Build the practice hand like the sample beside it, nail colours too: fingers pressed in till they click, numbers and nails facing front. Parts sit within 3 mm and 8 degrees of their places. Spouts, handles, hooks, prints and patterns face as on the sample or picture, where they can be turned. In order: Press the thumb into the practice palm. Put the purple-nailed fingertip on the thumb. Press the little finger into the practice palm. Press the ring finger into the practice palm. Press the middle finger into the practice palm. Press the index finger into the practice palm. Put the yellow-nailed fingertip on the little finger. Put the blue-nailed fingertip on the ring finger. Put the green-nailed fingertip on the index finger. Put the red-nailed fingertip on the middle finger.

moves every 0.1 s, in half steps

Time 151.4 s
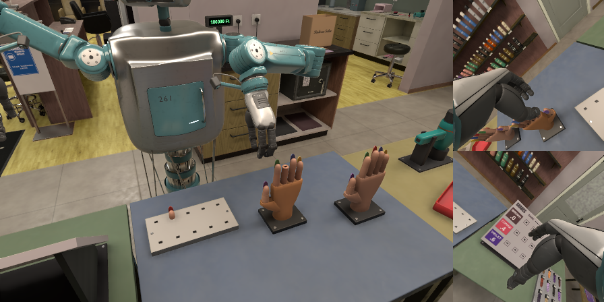C534 R378569382500600500537500407096t515488623i521606624m504606625e328522464 L516594391501600500462500592029t515476624i522432626m504431625e560560462

L409564500
L411566501500502500500
L413566500e450532463
L413568500e444530465
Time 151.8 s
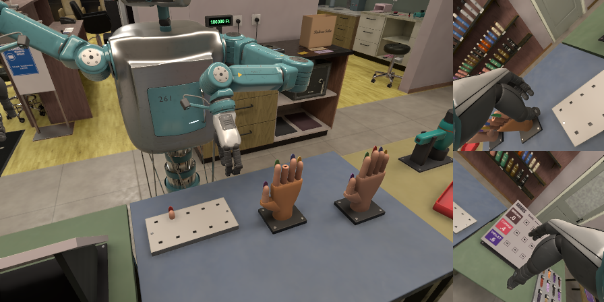C534 R378569382500600500537500407096t515488623i521606624m504606625e328522464 L497608391501600500462500593029t515476624i522432626m504431625e549567453

L413568500e441532467
L413568500e435536469
L413568500e433538473
L414566502498502501500
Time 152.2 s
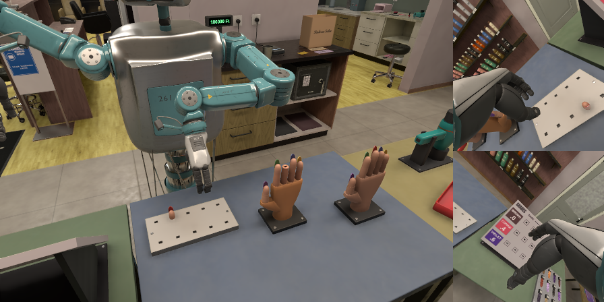C534 R378569382500600500537500407096t515488623i521606624m504606625e328522464 L478623391501600500462500593029t515476624i522432626m504431625e535574446

L416568501
L420570500
L429572500
L453570501e452554508
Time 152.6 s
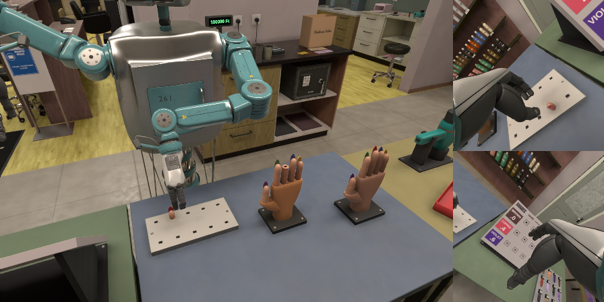C534 R378569382500600500537500407096t515488623i521606624m504606625e328522464 L461638391500600500463500593029t515476624i522432626m504431625e519584443

L477564499e471558518
L493548499e486548517
L498532501e493532513
L500518500
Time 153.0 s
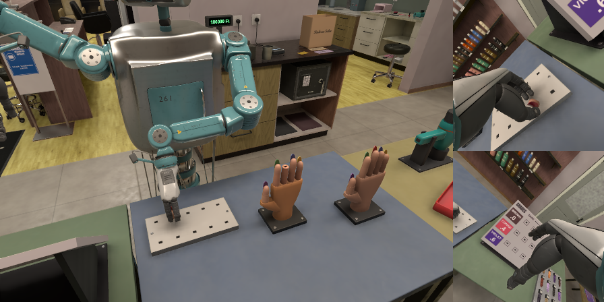C534 R378569382500600500537500407096t515488623i521606624m504606625e328522464 L458649391500600500463500593029t515476624i522432626m504431625e515594446

L500506500
hold
hold
Lt500497500i500503500m500502500
Lt500494500i500505500m500504500
